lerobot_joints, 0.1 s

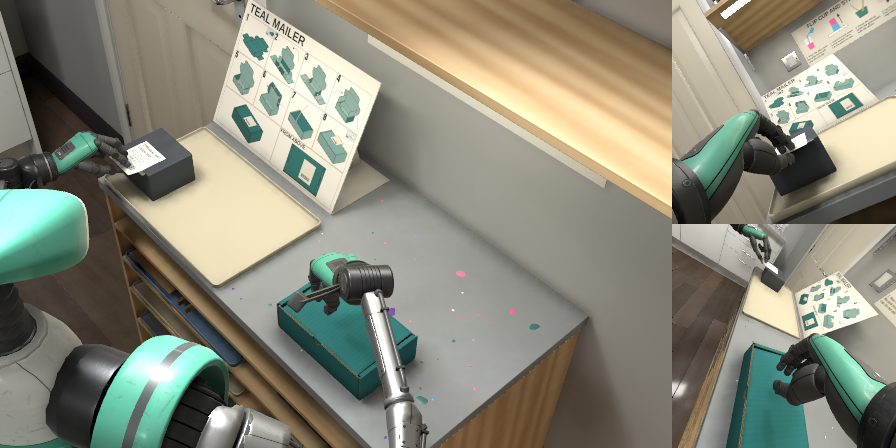R joints 25 65 -23 116 77 -55 -13, 475 -220 950, 10 10 -99, 71 69 14, 14, tips 15 33 124, 21 62 125, 4 62 125, -13 63 122, -28 65 109. L joints 45 32 -18 41 128 -48 -91, 691 325 907, 57 -48 -66, -60 30 -74, 2, tips 15 -37 125, 24 -54 126, 6 -56 126, -10 -40 66, -22 -39 59. Torso joints 285. Base. Camera -416 -594 2083, 66 26 -70, 37 -93 1
{"right_j1.pos": 24.9, "right_j2.pos": 64.5, "right_j3.pos": -23.4, "right_j4.pos": 115.9, "right_j5.pos": 76.9, "right_j6.pos": -55.0, "right_j7.pos": -12.7, "right_grip.pos": 15, "right_thumb_x.pos": 14.8, "right_thumb_y.pos": 32.7, "right_thumb_z.pos": 124.1, "right_index_x.pos": 21.0, "right_index_y.pos": 61.7, "right_index_z.pos": 125.2, "right_middle_x.pos": 4.1, "right_middle_y.pos": 61.9, "right_middle_z.pos": 125.5, "right_ring_x.pos": -12.5, "right_ring_y.pos": 62.6, "right_ring_z.pos": 121.9, "right_little_x.pos": -27.6, "right_little_y.pos": 64.6, "right_little_z.pos": 109.4, "left_j1.pos": 45.4, "left_j2.pos": 32.3, "left_j3.pos": -17.8, "left_j4.pos": 41.0, "left_j5.pos": 128.1, "left_j6.pos": -48.3, "left_j7.pos": -91.1, "left_grip.pos": 3, "left_thumb_x.pos": 15.2, "left_thumb_y.pos": -37.5, "left_thumb_z.pos": 125.2, "left_index_x.pos": 24.2, "left_index_y.pos": -53.6, "left_index_z.pos": 126.3, "left_middle_x.pos": 6.5, "left_middle_y.pos": -56.3, "left_middle_z.pos": 126.2, "left_ring_x.pos": -9.9, "left_ring_y.pos": -39.8, "left_ring_z.pos": 66.3, "left_little_x.pos": -21.5, "left_little_y.pos": -39.0, "left_little_z.pos": 59.2, "t1.pos": 285.2, "forward.pos": 0.0, "left.pos": 0.0, "turn_left.pos": 0.0}

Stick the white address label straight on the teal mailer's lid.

{"right_j1.pos": 25.0, "right_j2.pos": 64.5, "right_j3.pos": -23.4, "right_j4.pos": 115.9, "right_j5.pos": 76.9, "right_j6.pos": -55.1, "right_j7.pos": -12.7, "right_grip.pos": 15, "right_thumb_x.pos": 14.9, "right_thumb_y.pos": 32.4, "right_thumb_z.pos": 124.2, "right_index_x.pos": 21.0, "right_index_y.pos": 61.8, "right_index_z.pos": 125.2, "right_middle_x.pos": 4.1, "right_middle_y.pos": 62.1, "right_middle_z.pos": 125.6, "right_ring_x.pos": -12.5, "right_ring_y.pos": 63.2, "right_ring_z.pos": 121.8, "right_little_x.pos": -27.5, "right_little_y.pos": 64.5, "right_little_z.pos": 109.5, "left_j1.pos": 45.6, "left_j2.pos": 32.2, "left_j3.pos": -17.8, "left_j4.pos": 40.6, "left_j5.pos": 128.0, "left_j6.pos": -48.3, "left_j7.pos": -91.2, "left_grip.pos": 0, "left_thumb_x.pos": 16.2, "left_thumb_y.pos": -50.5, "left_thumb_z.pos": 120.3, "left_index_x.pos": 22.2, "left_index_y.pos": -42.6, "left_index_z.pos": 123.3, "left_middle_x.pos": 5.5, "left_middle_y.pos": -48.3, "left_middle_z.pos": 122.2, "left_ring_x.pos": -9.9, "left_ring_y.pos": -39.8, "left_ring_z.pos": 63.3, "left_little_x.pos": -20.5, "left_little_y.pos": -39.0, "left_little_z.pos": 56.2, "t1.pos": 285.1, "forward.pos": 0.0, "left.pos": 0.0, "turn_left.pos": 0.0}
